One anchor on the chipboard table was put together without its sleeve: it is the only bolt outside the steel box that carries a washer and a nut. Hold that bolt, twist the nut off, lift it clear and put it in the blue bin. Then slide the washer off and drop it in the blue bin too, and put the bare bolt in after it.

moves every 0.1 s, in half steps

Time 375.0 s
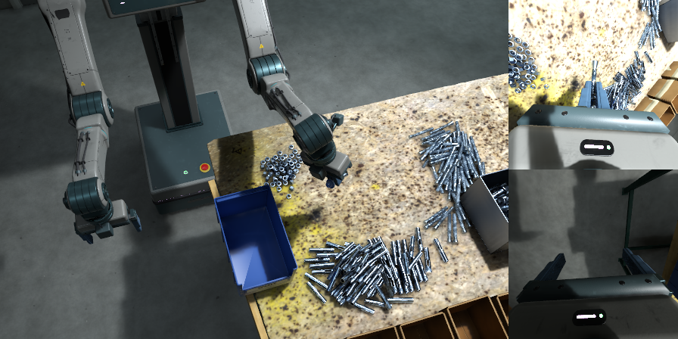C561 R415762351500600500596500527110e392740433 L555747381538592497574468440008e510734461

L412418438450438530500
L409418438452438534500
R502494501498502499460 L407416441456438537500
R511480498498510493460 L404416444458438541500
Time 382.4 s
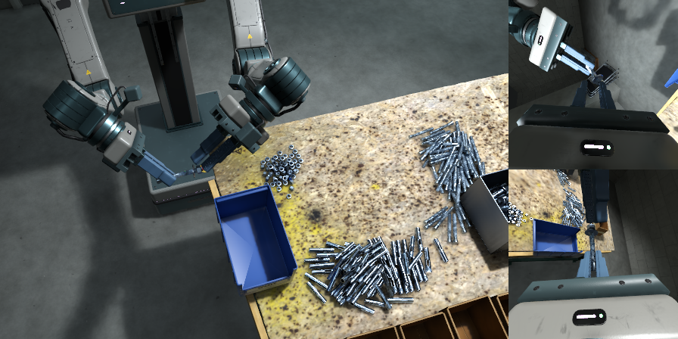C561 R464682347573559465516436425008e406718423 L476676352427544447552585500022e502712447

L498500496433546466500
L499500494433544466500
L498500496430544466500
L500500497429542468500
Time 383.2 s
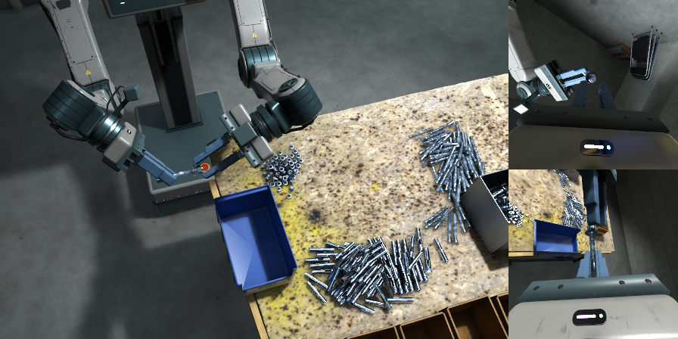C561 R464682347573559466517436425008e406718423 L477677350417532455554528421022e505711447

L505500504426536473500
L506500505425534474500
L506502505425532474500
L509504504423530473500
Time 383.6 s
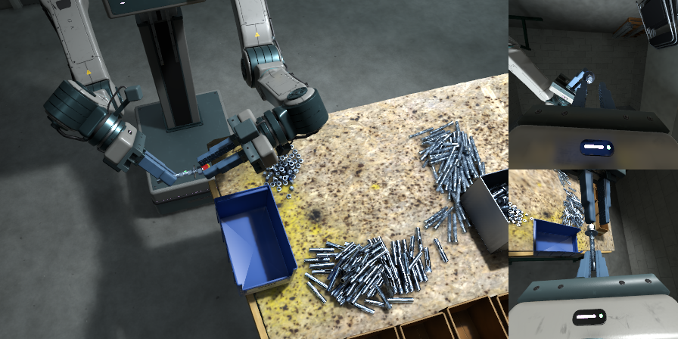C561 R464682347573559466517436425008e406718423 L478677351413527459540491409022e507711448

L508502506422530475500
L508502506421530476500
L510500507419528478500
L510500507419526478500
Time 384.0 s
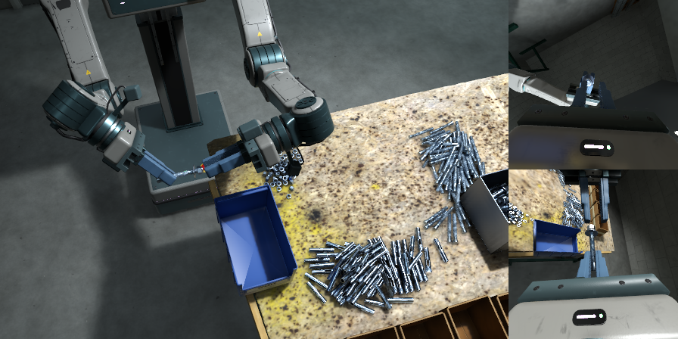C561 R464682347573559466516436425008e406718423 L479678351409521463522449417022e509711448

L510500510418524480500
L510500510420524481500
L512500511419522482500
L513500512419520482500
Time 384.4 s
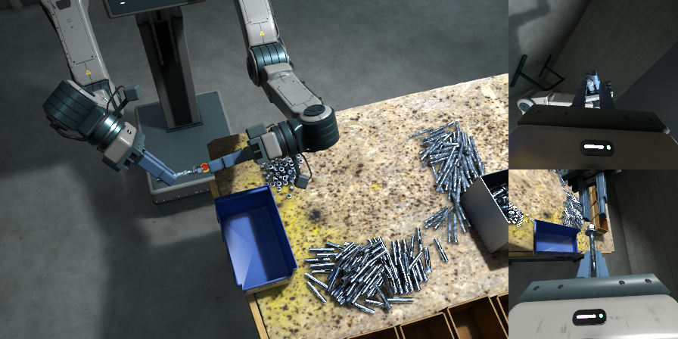C561 R464682347573559466516436425008e406718423 L482679352406514468504413450022e511711448

L513502512419518485500
L504502511428516487500
L491500506444512491500
L484500501465508494500
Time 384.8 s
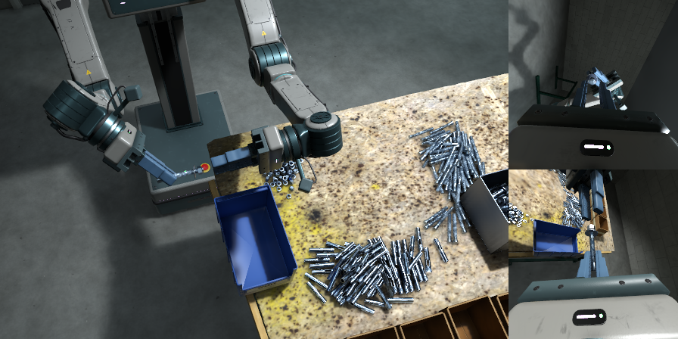C561 R464682347573559466517436425008e406718423 L483679353404508472496402483022e512711449

L484498501
hold
hold
hold
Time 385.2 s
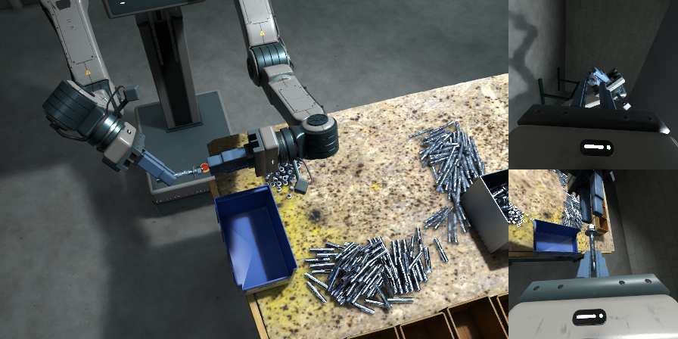C561 R464682347573559466516436425008e406718423 L481680353404507473495401491022e512711448

hold
L487498501
L477500498
L466502495499500502500
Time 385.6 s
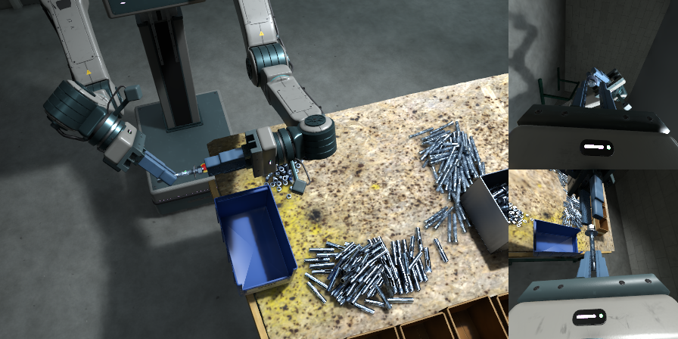C561 R464682347573559466517436425008e406718423 L479680352404507473495401491022e511711448

L465502497
L474500498
hold
hold
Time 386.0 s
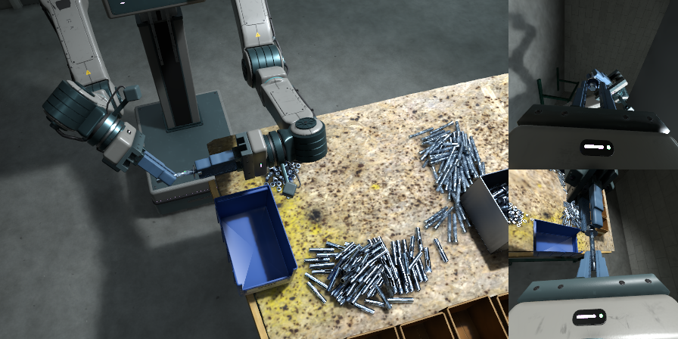C561 R464682347573559466516436425008e406718423 L475680352404507473496401491022e508712448

L499496504500500500478
hold
hold
hold
hold
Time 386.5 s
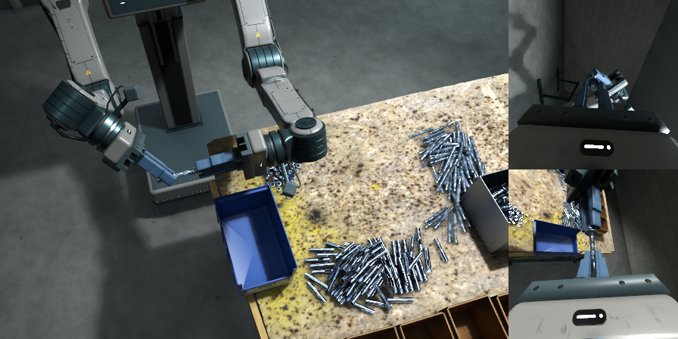C561 R464682347573559466516436425008e406718423 L475680352404507473495401491016e508712448

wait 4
L498496503
hold
hold
L498496503542496514500
L498496503585494526500
L498496503620490536500
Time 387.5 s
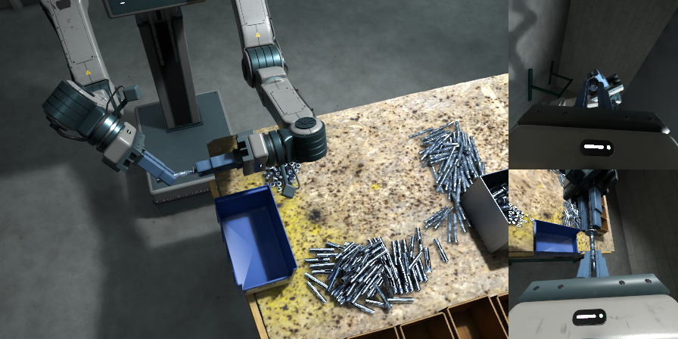C561 R464682347574559466516436425008e406718423 L475680352404507473503406465015e508712448

L498494503632490540500
L498496503636490541500
L498496503638490542500
L498496503640490543500
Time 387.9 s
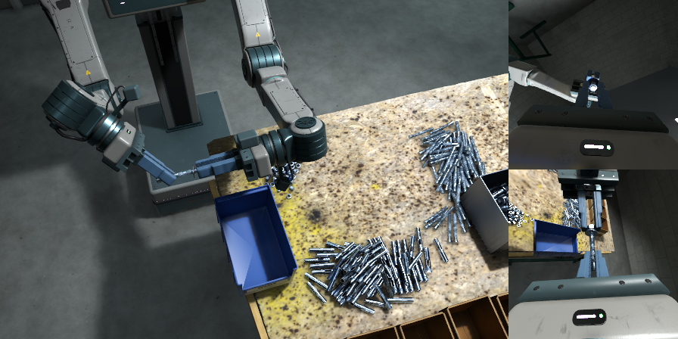C561 R464682347574559466517436425008e406718423 L475680352404508473519449416015e508711448

L498496503640488543500
L498496503640488543500
L498496503640488543500
L498496503640488543500
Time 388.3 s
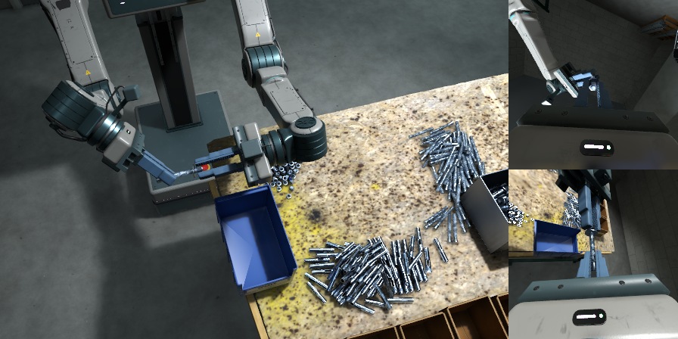C561 R464682347574559466517436425008e406718423 L475680352404507473528526407015e508711448

L499496502640488543500
L499496502640490543500
L499496502640490543500
L498496503640490543500
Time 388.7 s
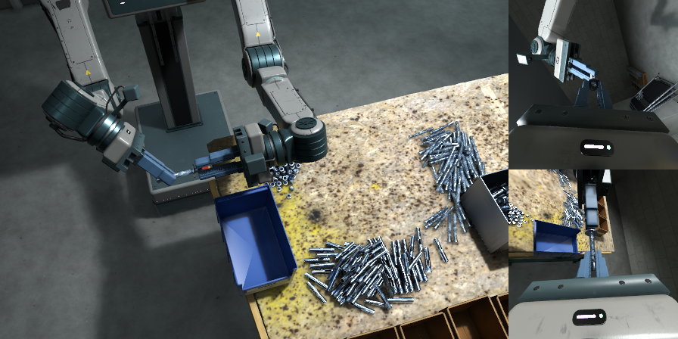C561 R464682347574558466516436425008e406718423 L475680352404507474517592464015e508711448

L498496503641488542500
L498496503641488542500
L498496503641490542500
L498496503640490543500
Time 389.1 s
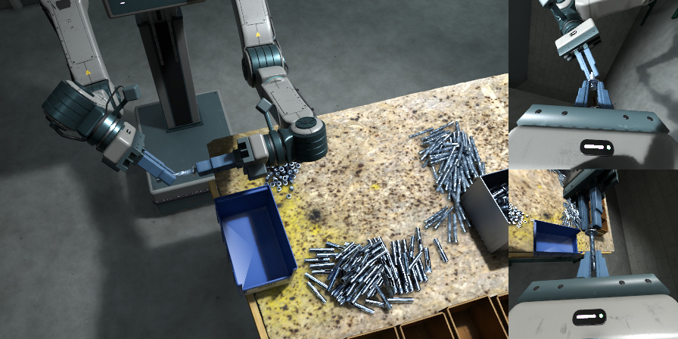C561 R464682347574558466516436425008e406718423 L475680352404508474496592540015e508711448

L498496503640490543500
L498496503640488543500
L499496504640488543500
L499496504640488543500
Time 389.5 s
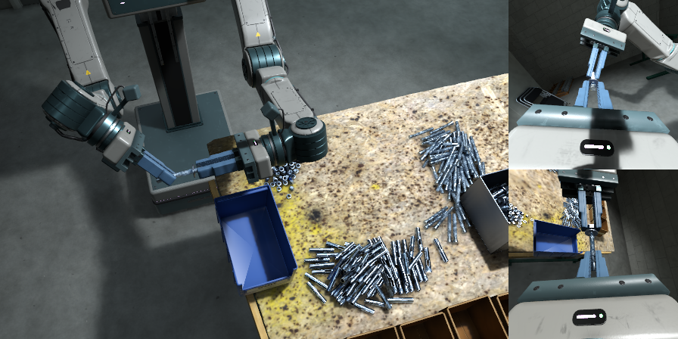C561 R464682347574558466516436425008e406718423 L475680352404508474478535591015e508711448

L498496503640488543500
L498496503640488543500
L498496503634488541510
L499496502597492530508
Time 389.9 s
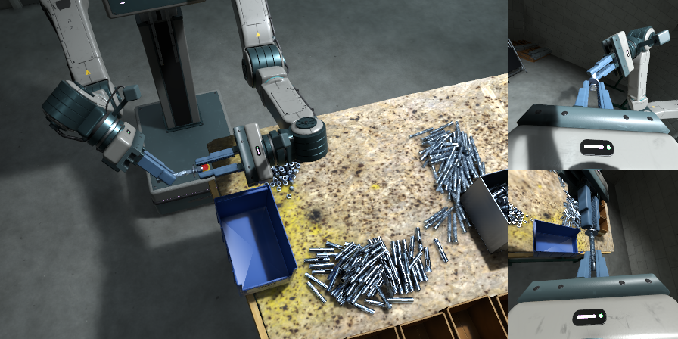C561 R464682347574558466516436425008e406718423 L475680352404507474473459587015e508711448

L499494502556494519500
hold
L498496503508498503500
hold
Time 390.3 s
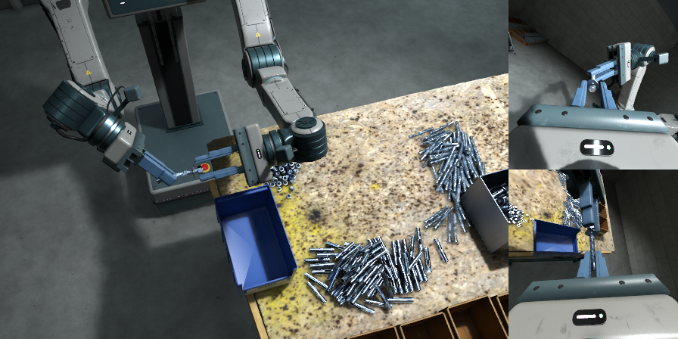C561 R464682347573559466517436425008e406718423 L475680352404507473474444579023e508711448

hold
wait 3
L500496503457502488500
L500496503415506474500
L500496503380508464500
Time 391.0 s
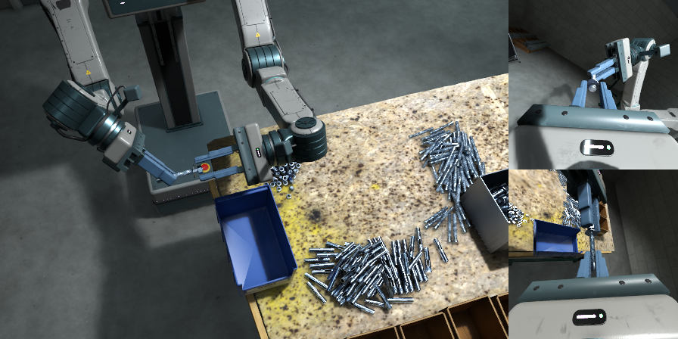C561 R464682347573559466517436425008e406718423 L475680352404507473473453584023e508712448

L499496504366510459500
L499498504362510458500
L499498504360510457500
L499498504360510457500
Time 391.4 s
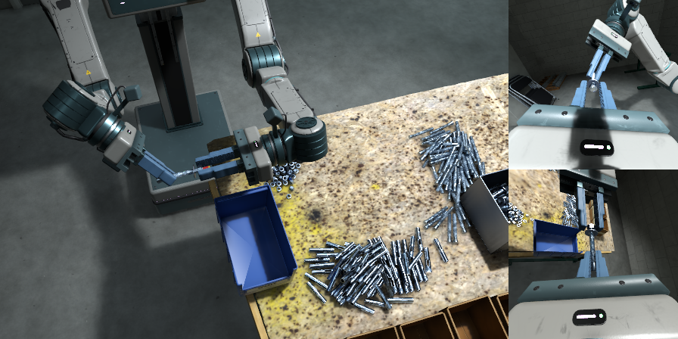C561 R464682347573559466517436425008e406718423 L475680352404507473477535591023e508712448

L500496503360510457500
L500496503360510457500
L500496503359510456500
L498496503359510456500
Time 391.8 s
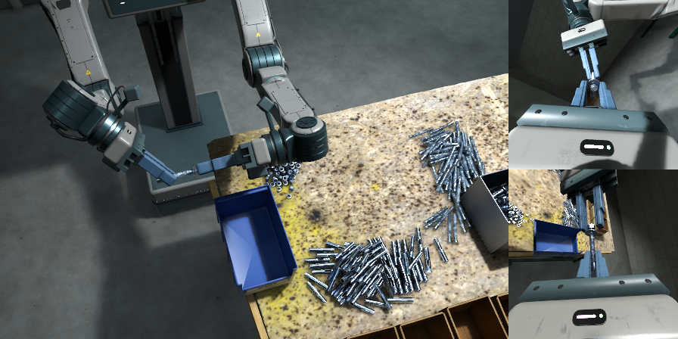C561 R464682347573559466517436425008e406718423 L476680352404507473496592540023e508711448

L498498503359510456500
L498498503360512457500
L498498503360512457500
L499496504359512458500
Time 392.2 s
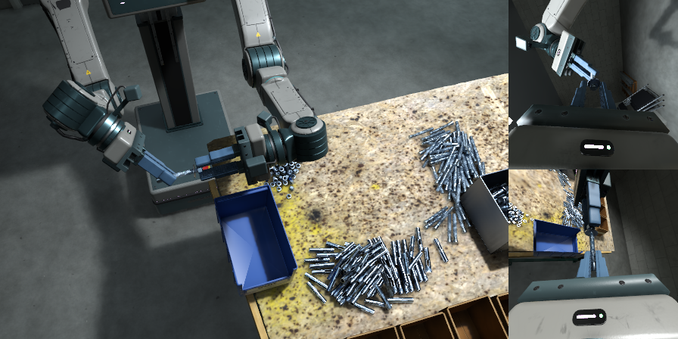C561 R464682347573559466516436425008e406718423 L476680352404507473517592464023e508711448

L499496504359510458500
L499496504359510458500
L499498504360510457500
L498496503360510457500
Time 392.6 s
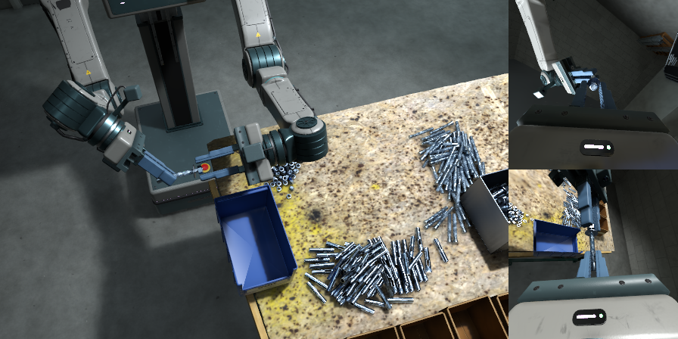C561 R464682347573559466517436425008e406718423 L476680352404507473527536411023e508712448

L498496503360510457500
L499496502358510457500
L499498502358510457500
L500498503359510458500
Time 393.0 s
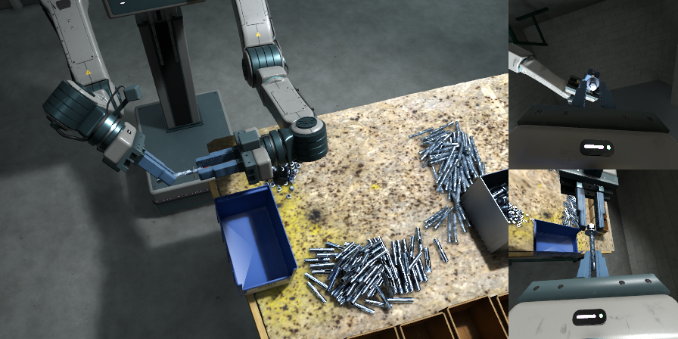C561 R464682347573559466516436425008e406718423 L476680352404507473521457412023e508711448

L499498504360510457500
L499496504360510457500
L499496504366508459500
L498496503403506470500
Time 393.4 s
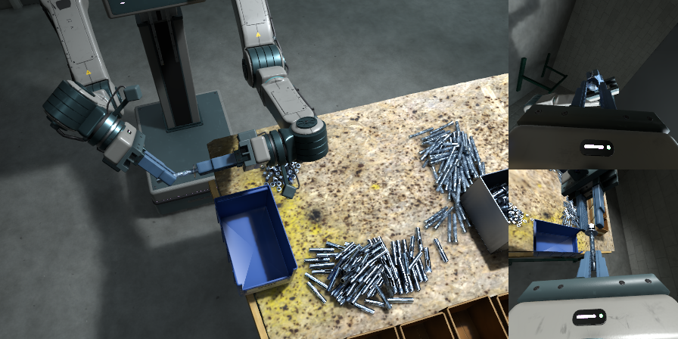C561 R464682347573559466517436425008e406718423 L476680352404507473505409458023e508711448

L498498503443504483500
hold
L499496504491500498477
L499496504
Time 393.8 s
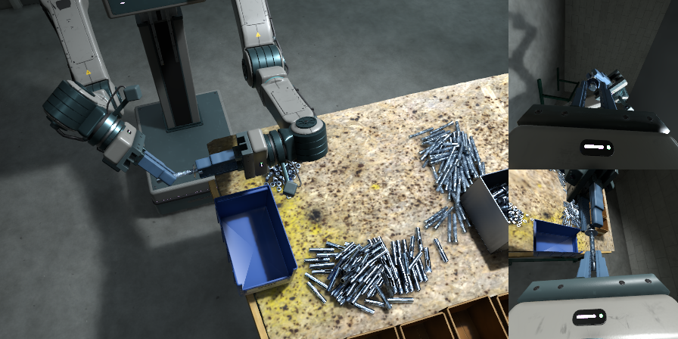C561 R464682347573559466517436425008e406718423 L476680352404507473495401491023e508712448

L499496504500500500500
hold
hold
hold
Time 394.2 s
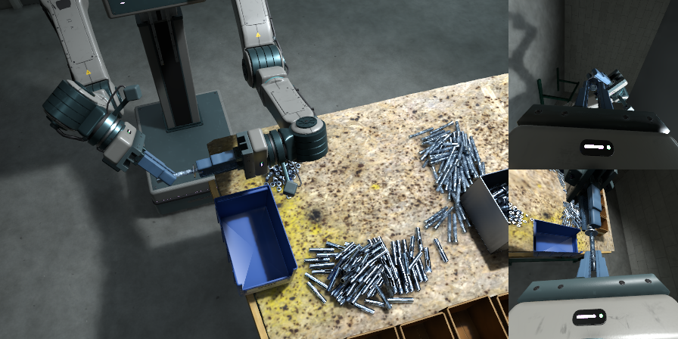C561 R464682347573559466516436425008e406718423 L476680352404507473495401491015e508712448

hold
hold
L499496502542496514500
L499496502584494527500
L499496502619492538500
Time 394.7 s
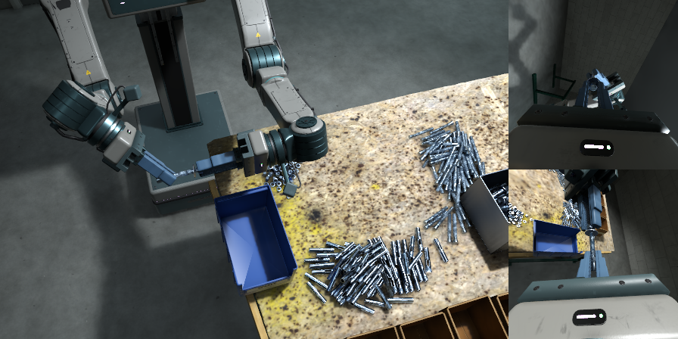C561 R464682347573559466516436425008e406718423 L476680352404507473500404473015e508712448

L500496503632490540500
L499496504636490541500
L499496504638488542500
L499496504640488543500
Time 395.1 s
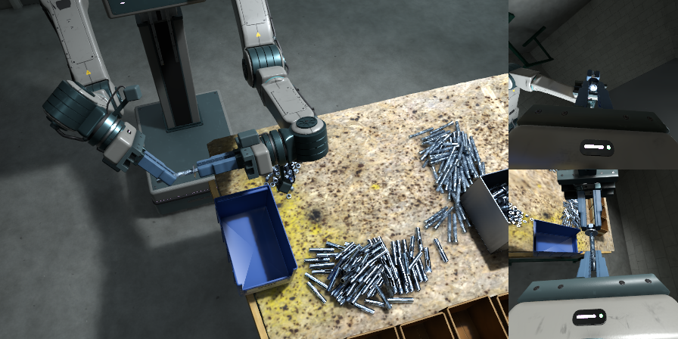C561 R464682347573559466516436425008e406718423 L476680352404507473517440422015e508711448

L499496502640488543500
L499496502640490543500
L499496502640490543500
L498496503640488543500
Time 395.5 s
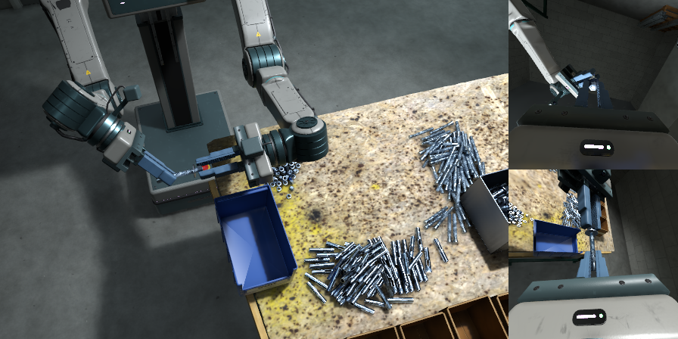C561 R464682347574559466516436425008e406718423 L476680352404507474527526407015e508711448

L499498504640488543500
L499498504640488543500
L499496504640490543500
L499496502641490542500
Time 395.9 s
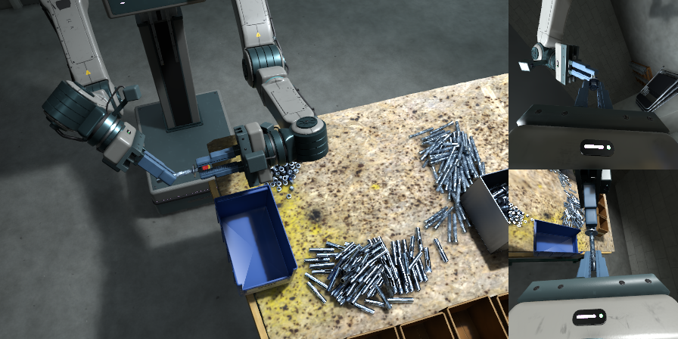C561 R464682347574559466517436425008e406718423 L476680352404507473519587455015e508712448

L499496502641490542500
L499496502641488542500
L499496504641488542500
L499496504640488543500
